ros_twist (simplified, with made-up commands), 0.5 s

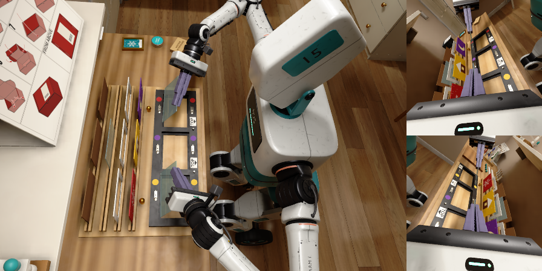R 387 -122 137, 28 82 -50, 87 0 50, 2. L 385 142 137, 30 -81 -51, -87 -1 -50, 2. Base. Camera 400 493 1018, -10 -48 -87, -99 3 10

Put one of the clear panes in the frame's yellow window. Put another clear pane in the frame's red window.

right_twist: {linear: {x: -0.014, y: 0.003, z: -0.055}, angular: {x: -0.01, y: -0.01, z: 0.00}}
right_gripper: {position: 0.000}
left_twist: {linear: {x: -0.013, y: -0.003, z: -0.052}, angular: {x: 0.01, y: -0.01, z: 0.00}}
left_gripper: {position: 0.000}
cmd_vel: {linear: {x: 0.000, y: 0.000}, angular: {z: 0.000}}
